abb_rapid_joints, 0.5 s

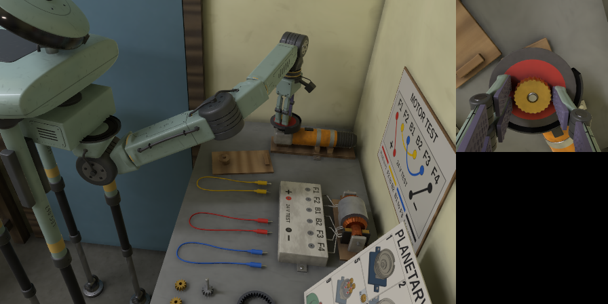R joints -11 114 -89 64 -68 101 91, 651 431 980, -1 0 -100, 24 97 0, 45. Torso joints 578. Base. Camera 814 -666 1633, -26 76 -60, 95 32 1
MoveAbsJ [-10.7,114.2,-89.2,64.2,-68.0,100.9,91.0], vmax, fine, tool0;
g_MoveTo 45.1;
Set_torso [578.5];
Set_base [0.0,0.0,0.0];

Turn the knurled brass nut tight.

MoveAbsJ [-11.0,110.9,-84.0,64.1,-73.2,104.1,23.9], vmax, fine, tool0;
